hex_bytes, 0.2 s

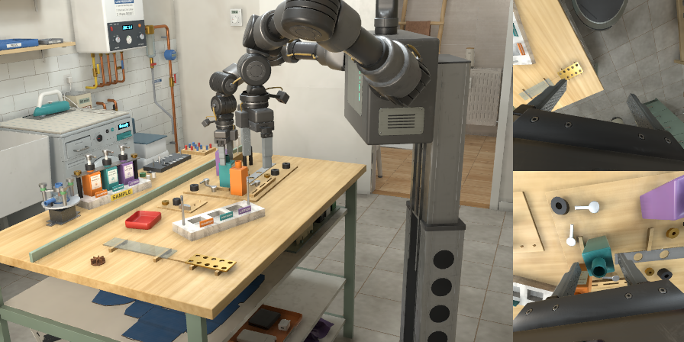R -132 591 2020, 0 100 0, 30 0 95, 68. L -12 374 1292, 0 100 0, 40 0 -91, 110. Base. Camera 709, -1 30 95, 100 3 0

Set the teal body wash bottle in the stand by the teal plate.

80380188880080080061C800800800800800800000800800800
